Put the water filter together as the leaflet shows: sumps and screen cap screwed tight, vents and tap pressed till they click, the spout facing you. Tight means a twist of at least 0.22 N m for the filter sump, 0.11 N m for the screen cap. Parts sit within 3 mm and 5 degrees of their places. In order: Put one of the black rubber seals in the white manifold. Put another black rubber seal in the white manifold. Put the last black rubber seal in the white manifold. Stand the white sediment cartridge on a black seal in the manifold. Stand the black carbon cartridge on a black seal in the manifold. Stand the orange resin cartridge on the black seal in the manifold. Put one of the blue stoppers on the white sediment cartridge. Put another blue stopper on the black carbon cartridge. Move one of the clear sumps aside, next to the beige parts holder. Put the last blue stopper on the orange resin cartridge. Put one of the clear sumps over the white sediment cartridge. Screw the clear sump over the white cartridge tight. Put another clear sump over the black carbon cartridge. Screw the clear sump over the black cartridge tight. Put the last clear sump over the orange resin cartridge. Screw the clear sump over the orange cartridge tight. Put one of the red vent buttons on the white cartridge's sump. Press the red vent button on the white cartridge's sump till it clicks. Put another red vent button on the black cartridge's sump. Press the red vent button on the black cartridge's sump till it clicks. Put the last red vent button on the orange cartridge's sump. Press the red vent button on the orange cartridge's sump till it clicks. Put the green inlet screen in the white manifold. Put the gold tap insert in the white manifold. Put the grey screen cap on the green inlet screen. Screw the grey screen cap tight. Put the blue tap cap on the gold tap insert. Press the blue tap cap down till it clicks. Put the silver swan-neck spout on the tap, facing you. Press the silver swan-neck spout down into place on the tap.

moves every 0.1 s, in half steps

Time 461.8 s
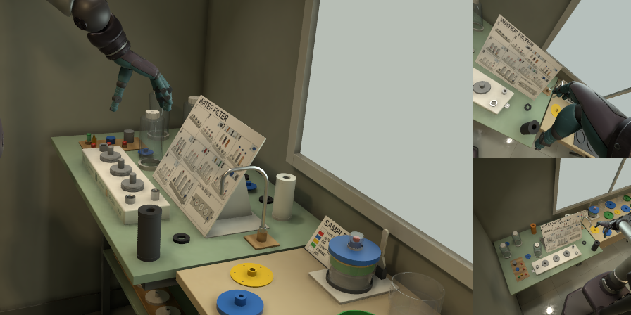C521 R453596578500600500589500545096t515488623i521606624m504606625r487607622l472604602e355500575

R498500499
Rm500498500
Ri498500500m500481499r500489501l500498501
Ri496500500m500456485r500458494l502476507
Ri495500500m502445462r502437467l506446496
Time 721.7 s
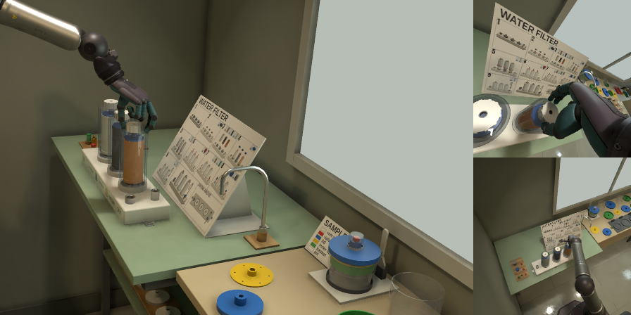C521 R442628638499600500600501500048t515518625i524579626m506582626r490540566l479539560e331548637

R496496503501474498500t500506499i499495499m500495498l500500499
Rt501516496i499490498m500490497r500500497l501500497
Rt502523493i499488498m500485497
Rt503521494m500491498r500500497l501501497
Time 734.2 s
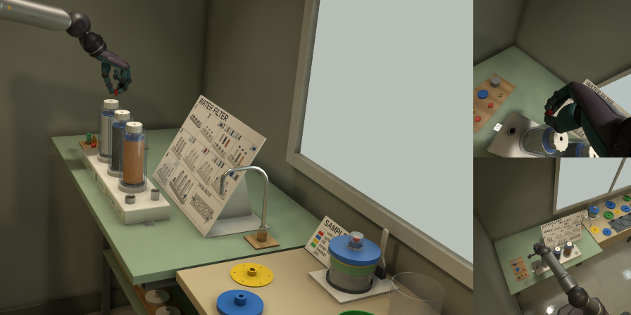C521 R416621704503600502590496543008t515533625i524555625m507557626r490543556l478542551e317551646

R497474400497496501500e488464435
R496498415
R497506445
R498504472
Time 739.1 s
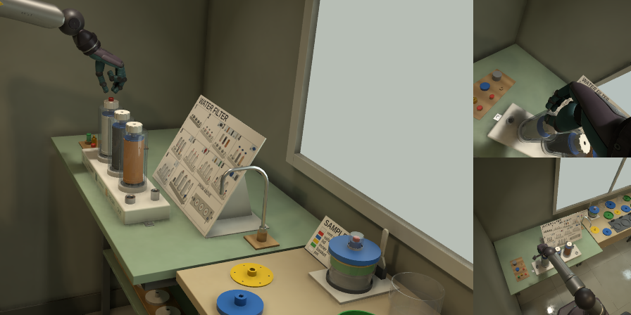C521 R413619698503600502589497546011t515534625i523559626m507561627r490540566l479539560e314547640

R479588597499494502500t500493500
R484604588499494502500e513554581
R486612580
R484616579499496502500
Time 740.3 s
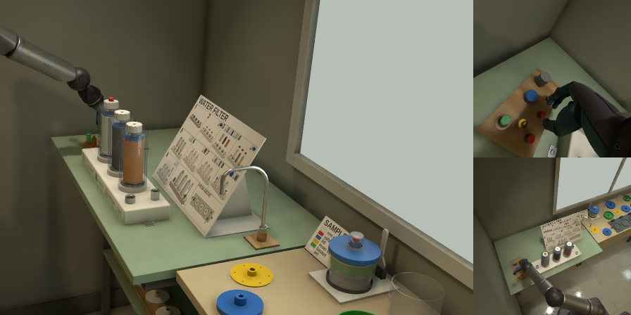C521 R405672739500600500585501552028t515525625i523568626m507568625r490540566l479539560e322578674

hold
hold
hold
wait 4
R499512497502500496500
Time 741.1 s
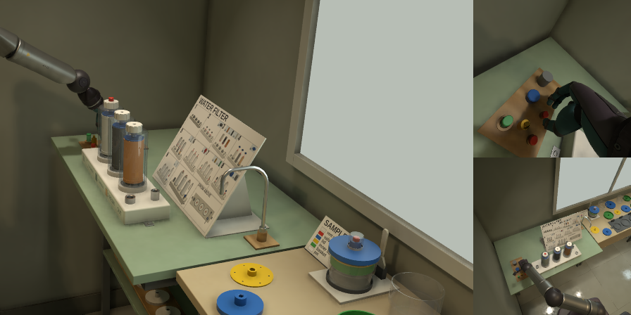C521 R405674740500600500585500552028t515525625i523568626m507568625r490540566l479539560e322579675

R499524497504498493500t500506500i500494500m500495500
R497528496
R499520497t500506500i500494500m500495500
Rt500505500i500493500m500495500
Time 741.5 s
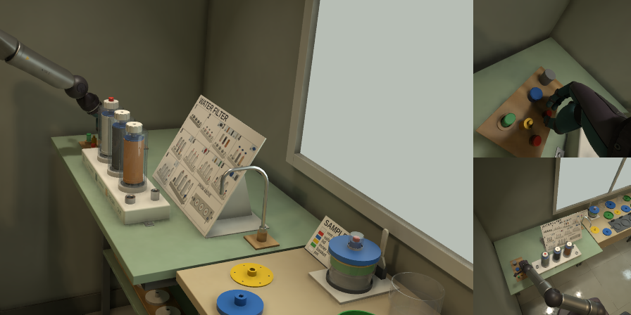C521 R404678740503600502585497553017t515531625i523563626m507563625r490540566l479539560e322580676

Rt500505500i500494500m500495500
Rt500500499i500493500m500495500
Rt500500499i500493499m500495500
Rt500504499i500497499m500499500
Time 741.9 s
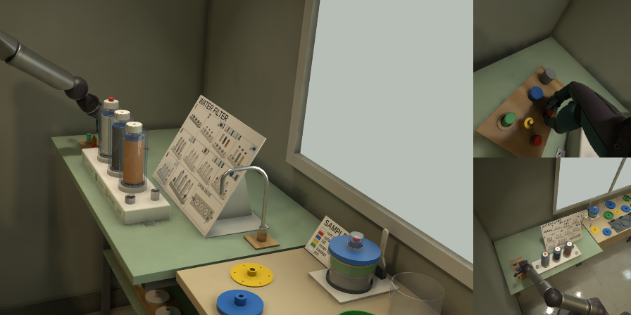C521 R405678740503600502585497553011t515532625i524557626m507559626r490540566l479539560e322581676

Rt501511498i499498499m499499499r500500499l500500499
Rt501517496i499497498m499497498r500500497l500500497
Rt502516495i498494497m499495497l501500497
Rt501514496m500494497r500500497
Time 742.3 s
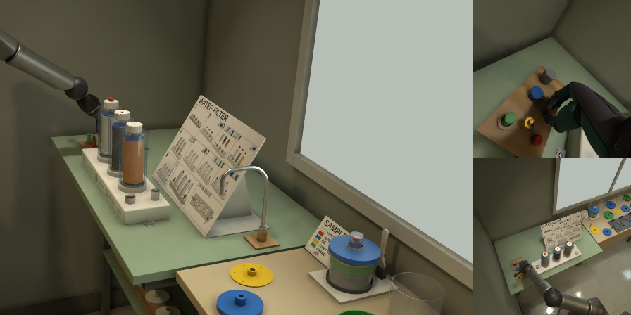C521 R404678740503600502585497553008t515535624i524556626m506559625r490540563l479539557e322581676

R501496498r500500497l501501498
R501478498i499493498l501500498
R503454495r500500497l500500498
R511422483l500500498e489466478
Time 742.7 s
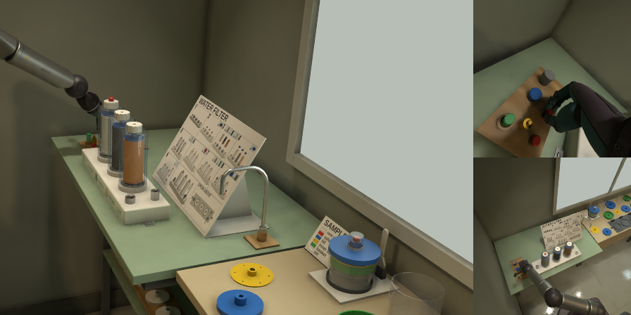C521 R405676740503600502585497553008t515535625i524556626m506558625r490540560l479539555e321579675

R522400471500502500500r500501497l500500498e494452468
R535384453e502440456
R550378438500504500500r500501498l500501498
R561382425
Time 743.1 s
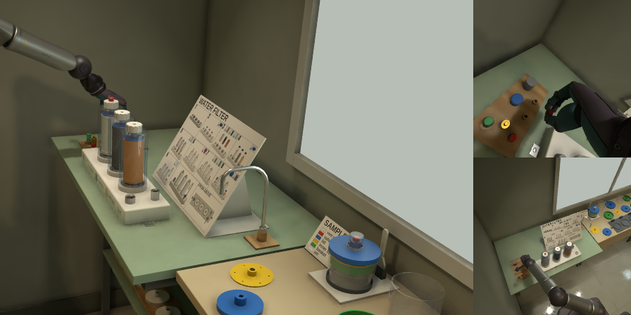C521 R410657733503600502585497552007t515535625i524556626m506559625r490541558l479540553e322569668

R566386419500504500500
R569390414500504500500r499501499l500501499
R569394409500504500500
R564400400500504500500
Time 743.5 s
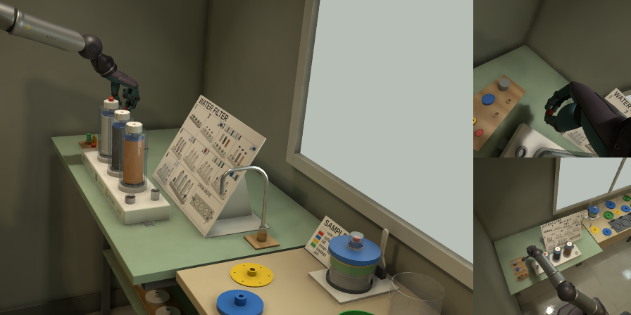C521 R422638719503600502587497550007t515535625i524556626m506559625r490542556l478541551e326560657

R558406391500504500500
R544416379500504500500
R532428368500504500500e496456428
R514444359500504500500
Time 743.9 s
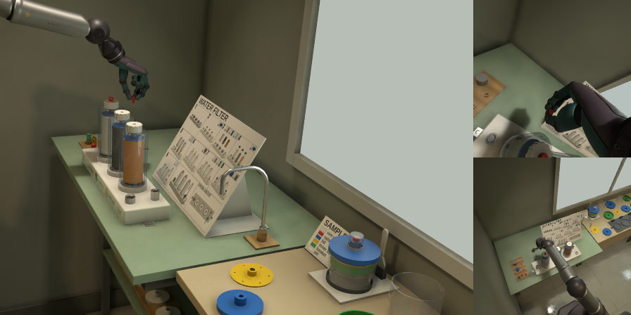C521 R431623699503600502588496548007t515535624i524556626m506559625r490542556l478541551e329552645

R500458354500504500500
R490476362500504500500
R487490376
R485502398
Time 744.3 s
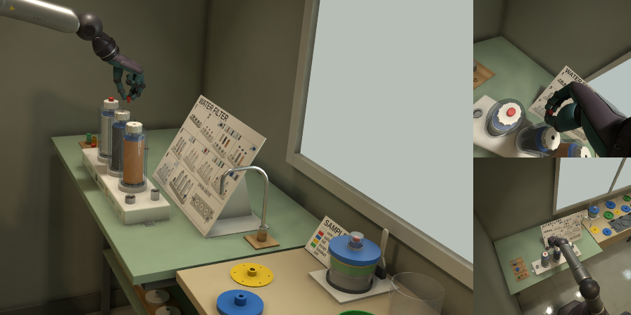C521 R430618676503600502589496546007t515535624i524556626m506559625r490542556l478541551e325544631

R486510417
R490510445
R494506472500502500500
R497500492
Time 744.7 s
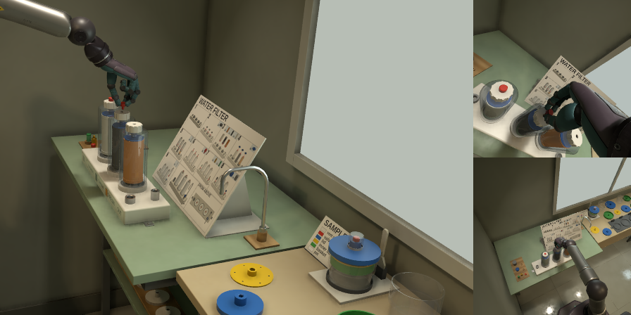C521 R429619665503600502589496546007t515535624i524556626m506559625r490542556l478541551e323542624

hold
hold
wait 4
R499500497
R497502496
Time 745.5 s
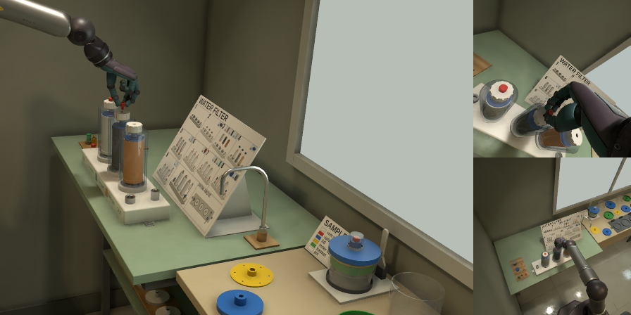C521 R428619665503600502589496545007t515535624i524556626m506559625r490542556l478541551e323542624

R497504496
R497506496
R499506497
R499508497
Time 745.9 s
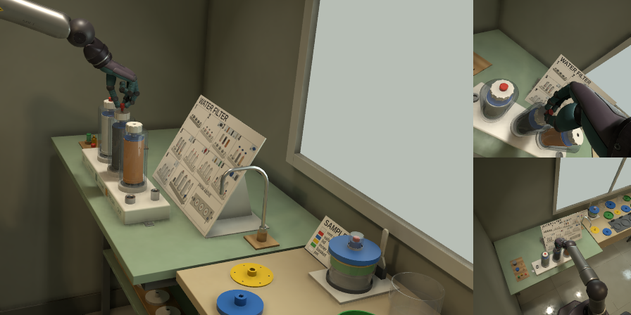C521 R428621665503600502589496545007t515535624i524556626m506559625r490542556l478541551e323542624

R499508497
R499508497
R498506499
hold
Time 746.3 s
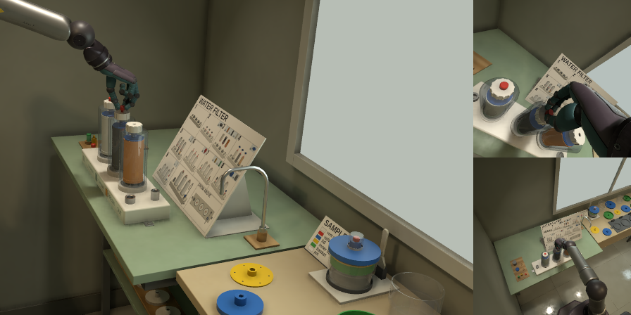C521 R428622665503600502589496545007t515535625i524555626m506559625r490542556l478541551e323542625

hold
R499500497
hold
hold
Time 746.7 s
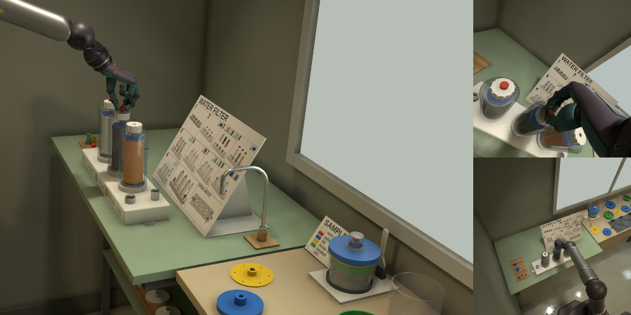C521 R428623665503600502589496545007t515535625i524555626m506559625r490542556l478541551e324542625

R499498497500498500500t501507498i499497499m500497499
Rt500501500i500500501m500499500
R499494497t500498500i500502500m500502500
R498490495500502500500t500496500i500504500m500504500
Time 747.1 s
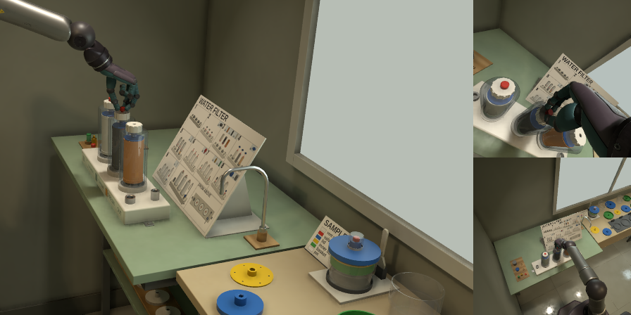C521 R428623665503600502589496546009t515534625i524557627m506559626r490542556l478541551e324542625

R498486495t500493499i500507498m500508499r500499502l500499501
R498484495t500504500i500499500m500501500r500498510l501498509
R497488496t500508499i499495499m500496499r500499509l501498508
R497492496t500505500i499496500m500496500
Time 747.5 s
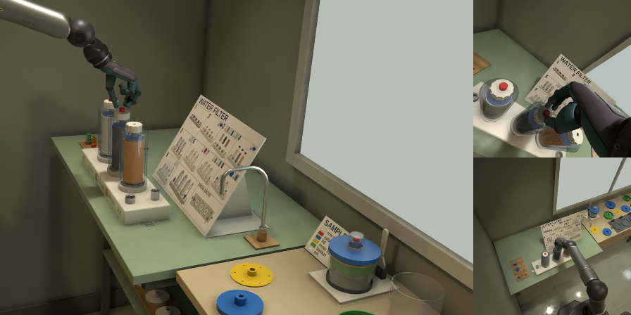C521 R428620664503600502589496545015t515532625i524560626m506564625r490540562l479539556e323542624

R499496497500498500500t500503500m500495500r500500502
R499500497t500499500m500501500
R499506497t501505498i500498499m500499499r500500499
R496512498500500500500t500501500i501500500m500498500r501500500
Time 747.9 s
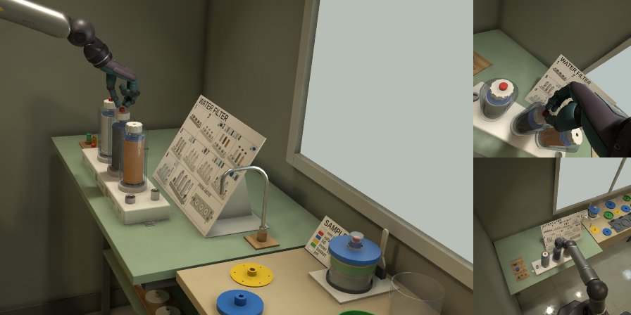C521 R428620664503600502589497546007t515537624i523556625m506560625r490540566l479539559e323542624

Rt500503499i500499500m500498500r500500499
R498506499t500506498i499497499m500496499r500500498l500500498
Rt500505498i499498499m500498499r500500497
Rr500500497l500500497
